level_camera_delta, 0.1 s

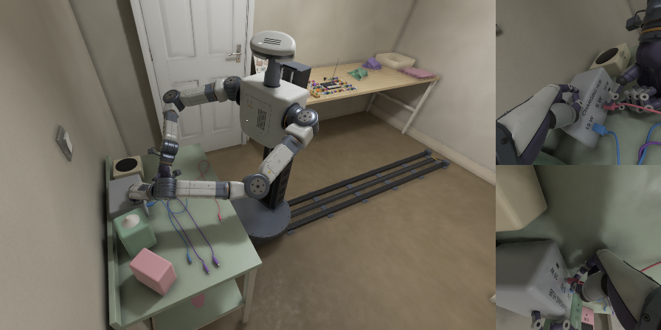R -395 799 690, -33 13 -94, 18 98 7, 0, tips 16 38 123, 16 56 125, 7 45 63, -10 43 56, -22 42 51. L -403 760 617, -32 94 12, 89 34 -31, 0, tips 33 -78 94, 29 -111 121, 5 -40 63, -10 -37 59, -22 -37 54. Base. Camera 1598, 3 66 75, 100 -5 0

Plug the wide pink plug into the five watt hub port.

R495502498500501499501t503526489i505473486m500500500r500500500l501499501 L503520498497500493500t500500500i498529506m500500500r500500500l500500500 B500500500
